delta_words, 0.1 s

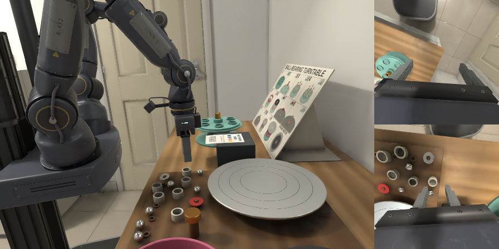R -23 262 613, 0 100 0, -9 0 100, 40. L -106 62 1107, 0 100 0, -20 0 98, 110. Base. Camera 329, -2 28 96, 100 8 0

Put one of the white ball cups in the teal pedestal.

R left 4 down 15 near 9 tipaway 0 L right 0 B500500500
